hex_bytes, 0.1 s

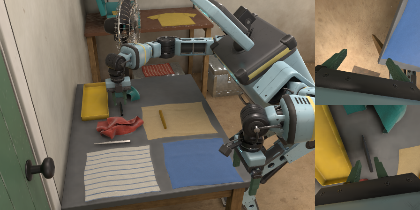R -193 749 1234, 1 100 1, 98 -1 18, 36. L 251 678 669, 0 100 0, -17 0 99, 110. Base. Camera 1554, -1 53 85, 100 2 0

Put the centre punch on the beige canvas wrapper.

8018058437FF80180EB0D800800800800800800000800800800
